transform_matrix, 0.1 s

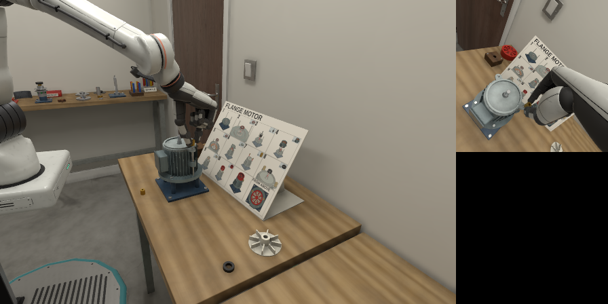R 609 -124 209, 1 0 -100, 87 50 1, 1, tips 21 51 176, 22 83 178, 9 64 89, -15 61 80, -31 59 72. Base. Camera 459 -889 512, 30 86 -41, 95 -32 3
matrix: -0.501 0.865 0.008 0.609 0.865 0.501 -0.003 -0.124 -0.006 0.005 -1.000 0.209; gripper: 0.001; thumb: 0.021 0.051 0.176; index: 0.022 0.083 0.178; middle: 0.009 0.064 0.089; ring: -0.015 0.061 0.080; little: -0.031 0.059 0.072
base: 0.000 0.000 0.000

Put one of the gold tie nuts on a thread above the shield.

matrix: -0.501 0.865 0.008 0.610 0.865 0.501 -0.002 -0.122 -0.006 0.006 -1.000 0.207; gripper: 0.000; thumb: 0.022 0.061 0.174; index: 0.023 0.073 0.175; ring: -0.015 0.061 0.079; little: -0.030 0.059 0.072
